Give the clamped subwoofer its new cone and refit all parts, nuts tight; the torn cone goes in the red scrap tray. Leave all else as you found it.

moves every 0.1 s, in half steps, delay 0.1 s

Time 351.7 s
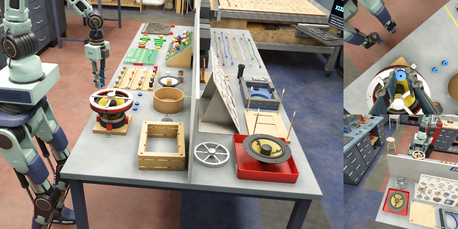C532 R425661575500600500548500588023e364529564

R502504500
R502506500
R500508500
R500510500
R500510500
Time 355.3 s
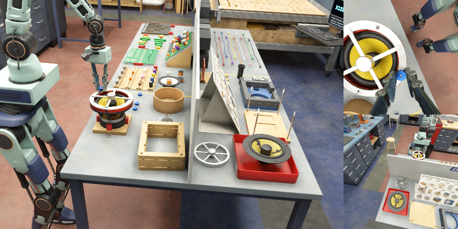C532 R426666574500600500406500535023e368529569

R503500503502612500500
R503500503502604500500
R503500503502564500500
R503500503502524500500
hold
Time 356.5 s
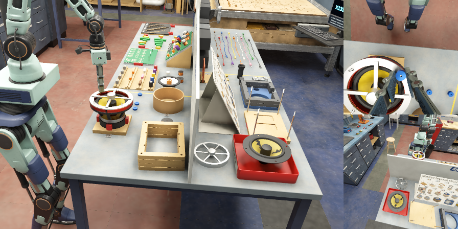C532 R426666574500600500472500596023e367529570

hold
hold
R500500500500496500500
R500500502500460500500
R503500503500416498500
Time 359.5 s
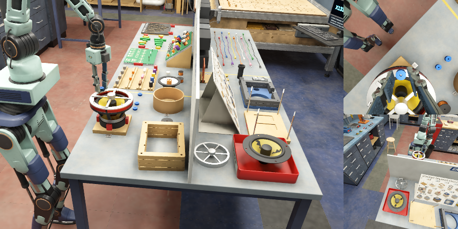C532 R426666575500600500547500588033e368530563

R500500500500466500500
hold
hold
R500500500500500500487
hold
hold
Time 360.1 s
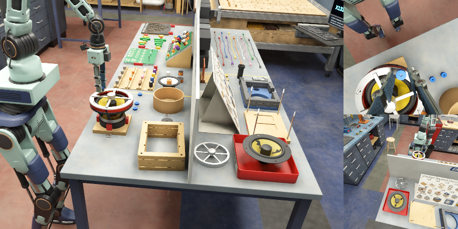C532 R426666575500600500523500597033e368530562

hold
hold
hold
R500500498500502500495
R500500498500536500500
R498500499500582500500
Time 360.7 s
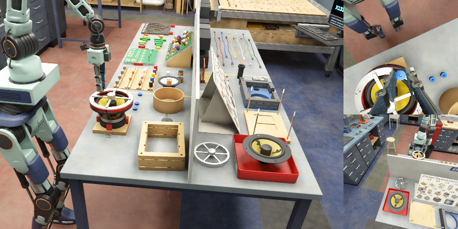C532 R426666575500600500524500597024e368530562

R498500500500608500500
R498500500500614500500
R498500500502614500500
R499500502502616500500
R499498502500616500500
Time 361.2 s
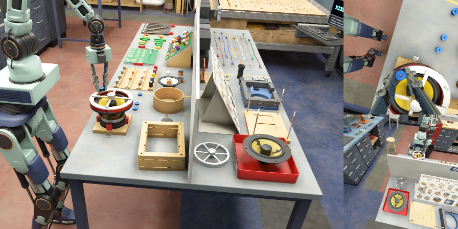C532 R426666575500600500592500539023e368530564

R499498504500614500500
R499498504500616500500
R499498504502616500500
R500498506502614500500
R501498506502616500500
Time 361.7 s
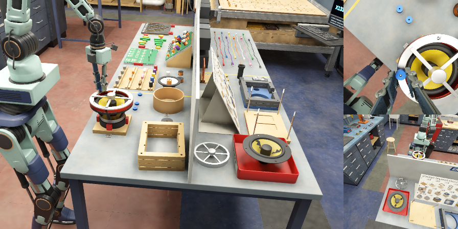C532 R426666575500600500577500436023e368529566

R501498506502614500500
R501498506502616500500
R503498505502616500500
R503498505502616500500
R503498505502614500500
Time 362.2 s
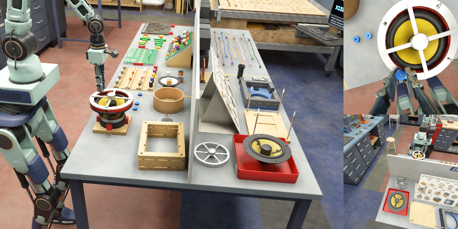C532 R426666575500600499479499402023e368529567

R505498505502616500500
R505498505501614498500
R505498505501614498500
R505498503501614498500
R505498503502616500500
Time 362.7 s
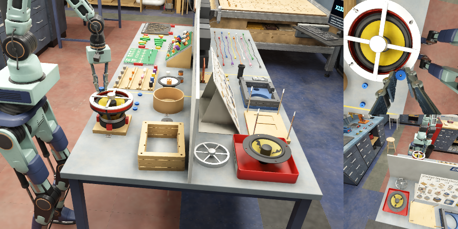C532 R426666574499600499404499473023e368529568

R505498503501616498500
R504498501501614498500
R502498501502614500500
R502498501502614500500
R502498501502580500500
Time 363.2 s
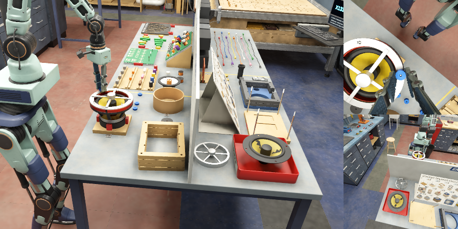C532 R426666574499600500424500565023e368529569

R502498501500534500500
hold
hold
R502498501501500498510
hold
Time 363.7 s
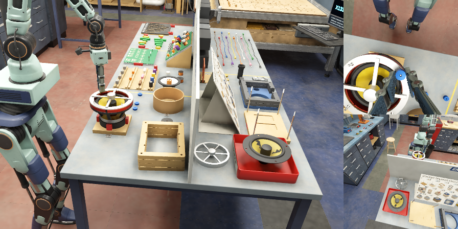C532 R426666574499600500462500593023e368529570

hold
hold
R500500500500498500500
R500500500498464500500
R500500500498416500500
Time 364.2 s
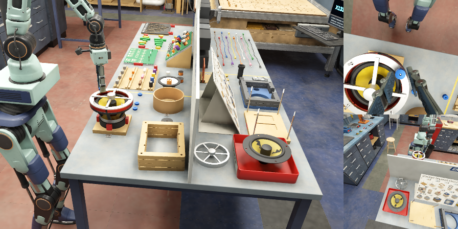C532 R426666575500600500462500593034e367529570

R500500500500390500500
R500500498500384500500
R498500499500382498500
R500500500500382498500
R500500500498384500500
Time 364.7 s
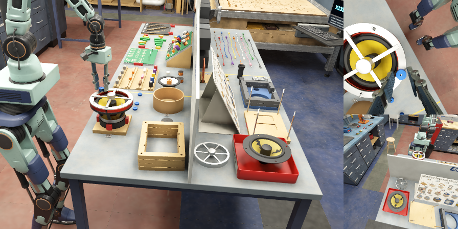C532 R426666574500600500402500522034e367529569

R500500500498384500500
R500500500500382500500
R500500500500382500500
R500500500498384500500
R500500500498384500500
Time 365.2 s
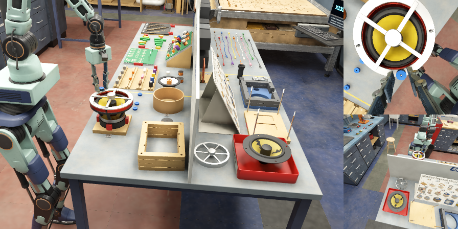C532 R426666574500600500437500422034e367529568

R500500500500382500500
R500500498500382500500
R500500498500382500500
R500500500500384500500
R500500500500384500500
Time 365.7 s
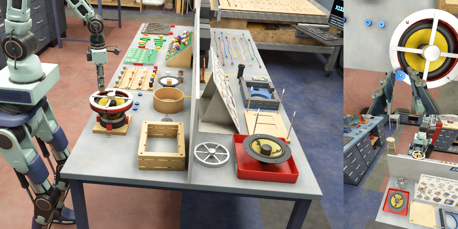C532 R426666574500600500541500409034e368529566

R500500500500384498500
R500500500500382498500e501500487
R498500500498382500500
R500502498498384500500
R500502500500384500500
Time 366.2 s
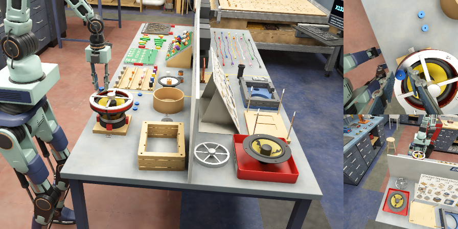C532 R426666574500600500600500496034e368529564

R498500500500382500500
R498500499498382500500
R500500498498384500500
R500500500500384500500
R500500500500418500500
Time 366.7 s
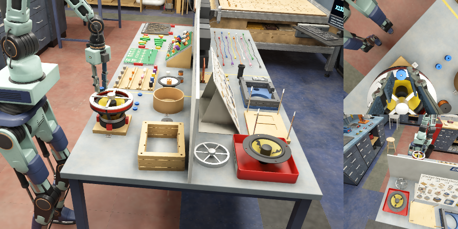C532 R426666574500600500549500587034e368530562

R500500500500466500500
hold
R500500500500500500500
R500500500500500500486
hold
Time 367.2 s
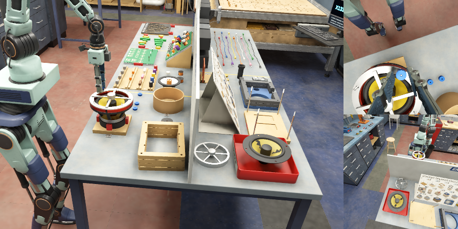C532 R426666574500600500514500599034e368530562

hold
hold
R500500498500502500500
R500500498500536500495
R500500498500582500500
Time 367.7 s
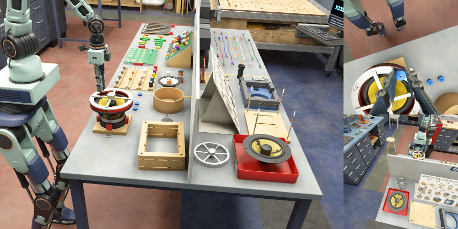C532 R426666575500600500514500599024e368530562

R498500500500610500500
R498500500500618500500
R498500500500618500500
R498500500502618500500
R499500502502618500500
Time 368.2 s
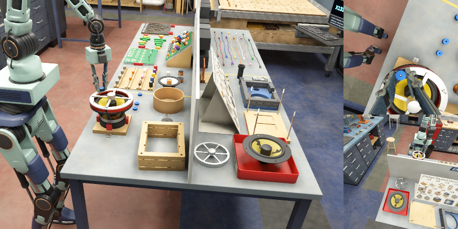C532 R426666575500600500589500546023e368529564

R499498504500616500500
R499498504500618500500
R499498504502618500500
R500498506502618500500
R501498506502618500500
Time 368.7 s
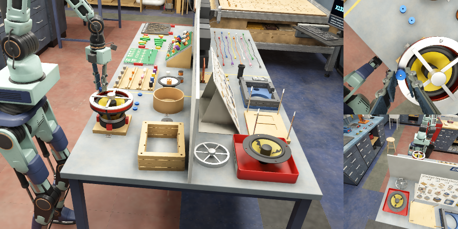C532 R426666575500600499587500450023e368529565

R501498506502616500500
R501498506502616500500
R503498505502616500500
R503498505502616500500
R503498505502616500500
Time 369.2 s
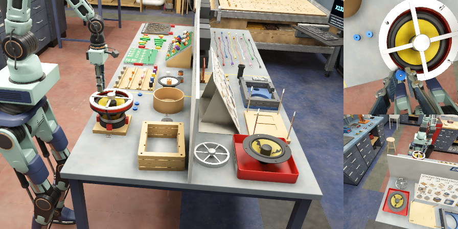C532 R426666575499600499483499402023e368529567

R503498505501618498500
R505498505501618498500
R505498505503618497500
R505498503504616499500
R505498503502616500500
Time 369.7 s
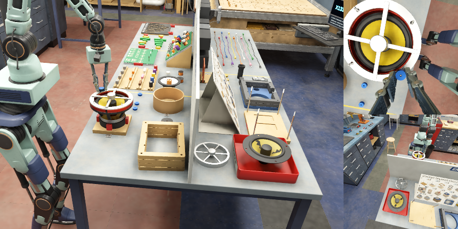C532 R426666574499600499408499461023e368529568

R505498503500618498500
R505498503500616498500
R502498501502616500500
R502498501502616500500
R502498501502582500500
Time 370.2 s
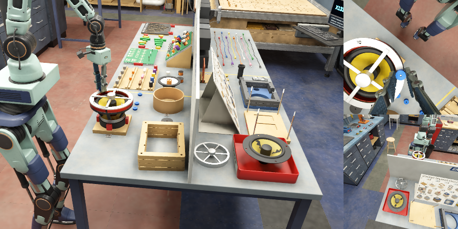C532 R426666574499600500424500564023e368529569

R502498501500536500500
hold
hold
R502498501501500498510
hold
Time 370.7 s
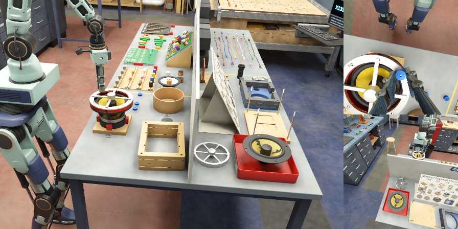C532 R426666574499600500463500593023e368529570

R500500500500498500500
R500500500
R500500500500498500500
R500500500500464500500
R500500500500418500500
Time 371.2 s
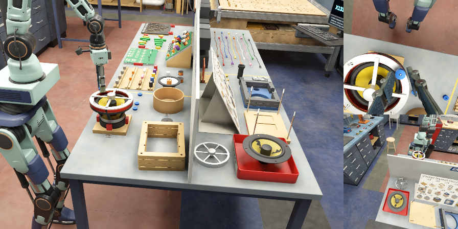C532 R426666575500600500462500593034e367529570

R500500500500390498500
R500500500500384498500
R500500500498382500500
R500500498498382500500
R500500500500384500500
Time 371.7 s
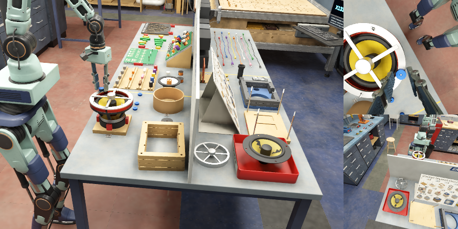C532 R426666575500600500403500523034e368529569

R500500500500382498500
R500500500500384498500
R500500500498384500500
R500500498498382500500
R500500500500384500500
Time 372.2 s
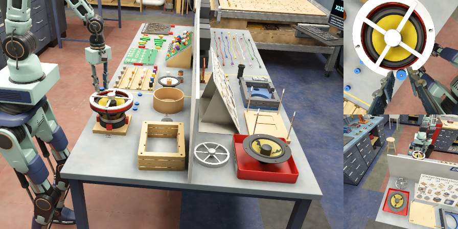C532 R426666575500600500436500423034e368529568

R498500500500384500500
R500500500498382500500
R500500500498382500500
R500500500500382500500
R500500498500384500500
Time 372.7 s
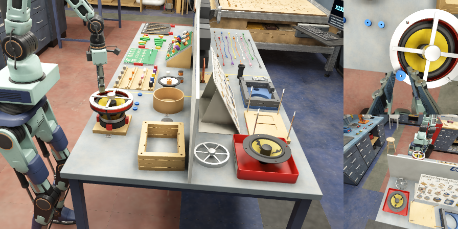C532 R426666575500600500541500409034e368529567

R500500498500382500500
R500500500498384500500
R500500500498382500500
R500502500500382500500e501500487
R500502500500382500500
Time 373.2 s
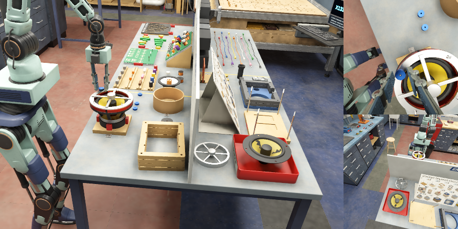C532 R426666574500600500600500495034e368529565

R498500499500382500500
R498500500500382500500
R500500500500384500500
R500500500498386500500
R500500500500418500500
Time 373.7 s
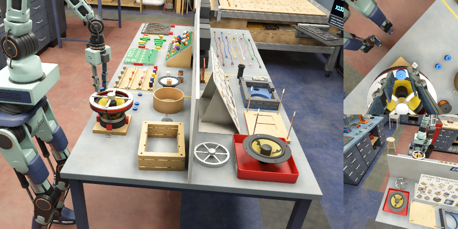C532 R426666575500600500549500587034e368530562

R500500500500466500500
R500500500500492500500
R500500500
hold
R500500500500502500486
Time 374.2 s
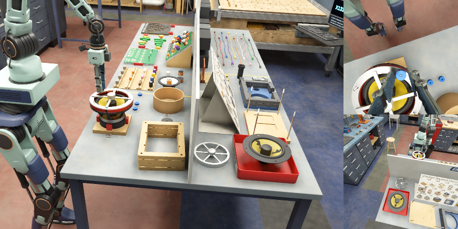C532 R426666575500600500513500599034e368530562

hold
hold
hold
hold
R500500498500534500500
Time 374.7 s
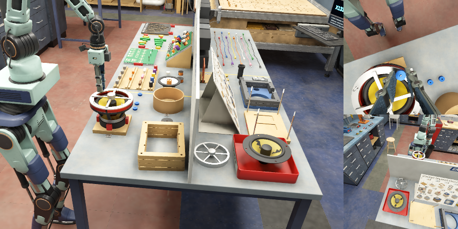C532 R426666575500600500514500599024e369530562

R500500498500582500495
R498500500500610500500
R498500500500618500500
R498500500500618500500
R498500500502618500500
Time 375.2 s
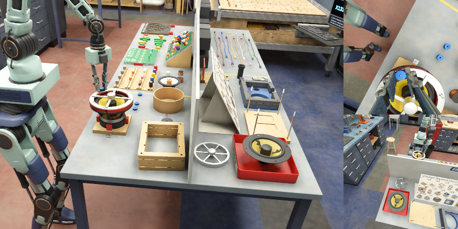C532 R426666575500600500576500564023e368530563

R499498502502618500500
R499498502500618500500
R499498504500618500500
R499498504500618500500
R499498504502616500500
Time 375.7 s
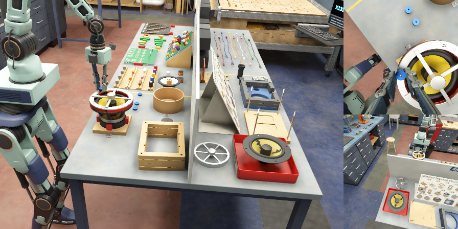C532 R426666575500600500586500450023e368529565

R501498506502618500500
R501498506502618500500
R501498506502618500500
R501498506502616500500
R503498505502616500500
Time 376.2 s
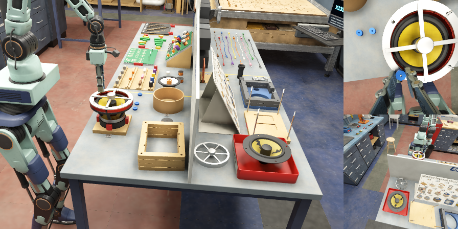C532 R426666575500600499504499400023e368529567

R503498505502618500500
R503498505502618500500
R503498505502616500500
R505498505502616500500
R505498503501618498500
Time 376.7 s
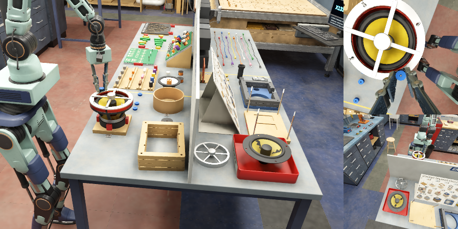C532 R426666574499600499408499461023e368529568

R505498503501618498500
R505498503501618498500
R503498503501616498500
R503498503501616498500
R502498501502616500500
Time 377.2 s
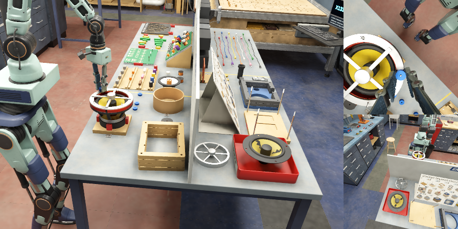C532 R426666574499600500424500565023e368529569

R502498501502582500500
R502498501502536500500
hold
hold
R502498501500498500510
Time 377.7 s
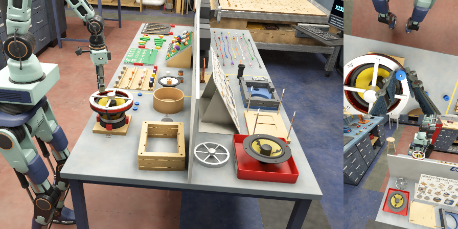C532 R426666574500600500463500593023e368529570

hold
hold
hold
R500500500500486500500
R500500500500442498500
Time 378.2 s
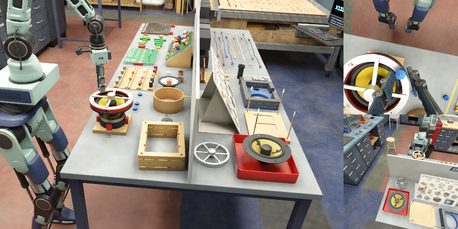C532 R426666574500600500461500592034e368529570

R500500500500402498500
R500500500500386500500
R500500500500382500500
R500500498500382498500
R500500498498382499500
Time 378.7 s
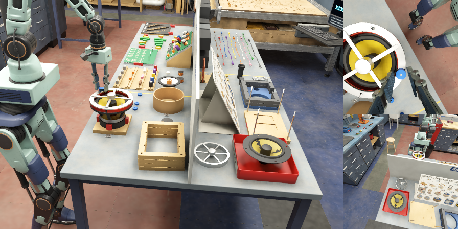C532 R426666574500600500403500523034e368529569

R500500500498384500500
R500500502500384500500
R500500500500382500500
R498500499498382500500
R500500500498384500500
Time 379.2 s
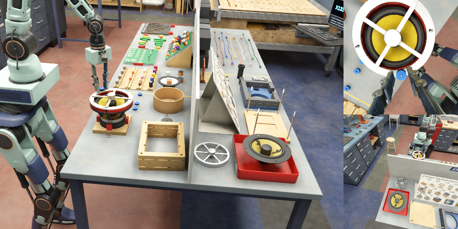C532 R426666574500600500428500431034e368529568

R500500500500382500500
R500500500500382500500
R500500498500384500500
R500500500500384500500
R500500500500382500500
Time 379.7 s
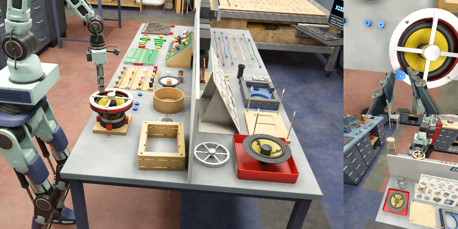C532 R426666574500600500540500408034e368529567

R500502500498384499500
R500502500498382499500
R498500500500382500500
R500500498500382500500e500500485
R500500498498382500500
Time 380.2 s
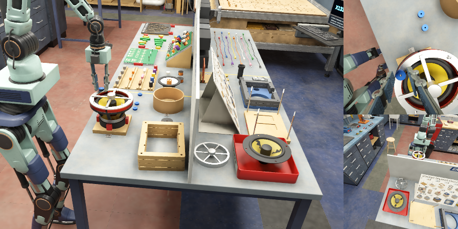C532 R426666575500600500600500495034e368529565

R500500500498384500500
R500500502500382500500
R500500498500382500500
R500500498498384500500
R498500500498398500500
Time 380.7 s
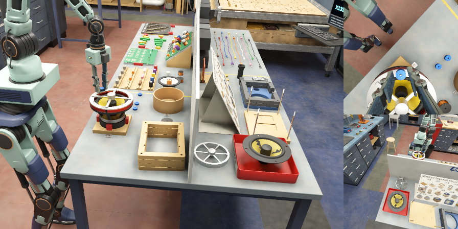C532 R426666574500600500549500587034e368530563

R500500500500442500500
R500500500500482500500
R500500500
hold
R500500500500502500483
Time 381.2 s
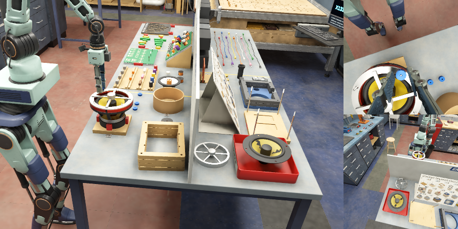C532 R426666575500600500513500599034e369530562

hold
hold
hold
hold
R500500498
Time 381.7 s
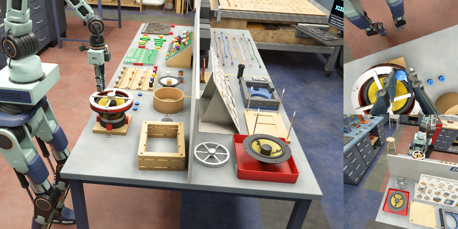C532 R426666575500600500514500599023e369530562

R500500498500514500490
R500500498500554500500
R498500499500590500500
R498500500502604500500
R498500500502608500500
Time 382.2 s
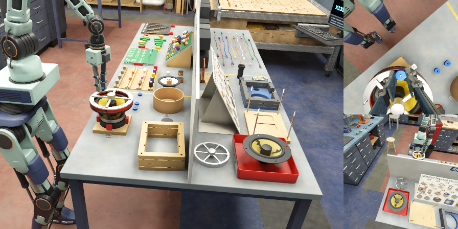C532 R426666575500600500557500582023e369530562

R498500500502608500500
R499500502502606500500
R499500502502608500500
R499500502502608500500
R499498504502608500500
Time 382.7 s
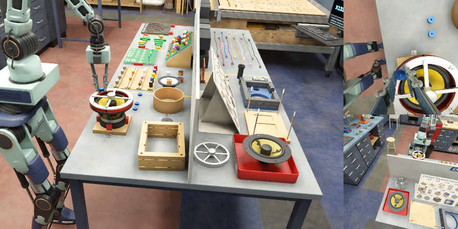C532 R426666575500600500600500495023e368530564

R499498504502598500500
R499498504502572500500
R499498504502550500500
R500498506500540500500
R500498506500538500500
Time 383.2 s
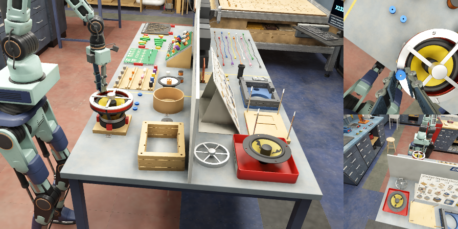C532 R426666575500600500573500431023e368529566

R500498506502538500500
R500498506502538500500
R500498506502538500500
R500498506502536500500
R501498506502526500500
